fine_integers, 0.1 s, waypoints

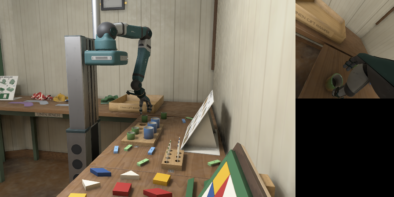R 238 314 78, 0 0 -100, 53 85 -1, 69, tips 15 5 124, 21 88 125, 4 88 125. Base. Camera 444 -1296 456, -11 98 -17, 99 11 0
23794,31371,7779,-8668,-30170,76,6864,1535,474,12438,2131,8842,12532,397,8834,12547,0,0,0

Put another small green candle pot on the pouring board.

23523,31120,5012,-8727,-30185,70,6893,1542,483,12440,2127,8845,12529,397,8836,12543,113,0,0
